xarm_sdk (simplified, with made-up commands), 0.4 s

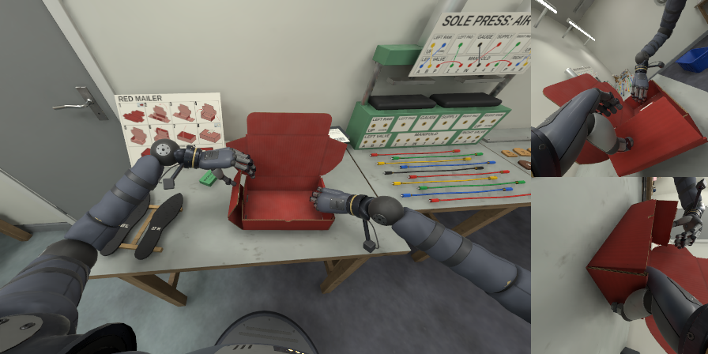R 527 -153 25, 71 3 -70, -3 100 0, 7, tips 13 34 125, 21 55 125, 4 57 124, -12 56 122, -27 55 109. L 502 118 144, 14 -54 -83, -9 83 -55, 58, tips 15 -9 124, 21 -82 125, 4 -82 125, -13 -82 121, -28 -85 110. Base. Head 6 46. Camera 128 9 545, 69 7 -72, 10 -99 0
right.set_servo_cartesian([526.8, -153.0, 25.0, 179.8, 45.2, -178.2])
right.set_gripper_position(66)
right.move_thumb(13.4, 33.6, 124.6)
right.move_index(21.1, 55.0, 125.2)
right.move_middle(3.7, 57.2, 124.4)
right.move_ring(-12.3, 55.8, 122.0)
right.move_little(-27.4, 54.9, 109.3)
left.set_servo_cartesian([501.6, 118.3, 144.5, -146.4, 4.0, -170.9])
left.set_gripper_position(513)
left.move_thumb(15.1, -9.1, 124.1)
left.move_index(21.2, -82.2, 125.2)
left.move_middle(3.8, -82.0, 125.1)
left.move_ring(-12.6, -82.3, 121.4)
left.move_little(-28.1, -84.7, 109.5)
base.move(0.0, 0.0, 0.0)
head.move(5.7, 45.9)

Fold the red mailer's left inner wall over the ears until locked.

right.set_servo_cartesian([528.1, -155.1, 15.6, 179.8, 46.3, -178.2])
right.set_gripper_position(0)
right.move_thumb(15.4, 37.6, 123.6)
right.move_index(21.1, 55.0, 124.2)
right.move_middle(3.7, 58.2, 125.4)
right.move_ring(-12.8, 54.0, 121.3)
right.move_little(-26.4, 53.9, 109.3)
left.set_servo_cartesian([508.7, 58.9, 133.1, -139.5, 3.6, -170.5])
left.set_gripper_position(475)
left.move_thumb(15.0, -13.7, 124.0)
left.move_index(21.1, -82.5, 125.2)
left.move_middle(3.8, -82.7, 125.5)
left.move_ring(-12.6, -81.7, 121.4)
left.move_little(-28.0, -84.7, 109.5)
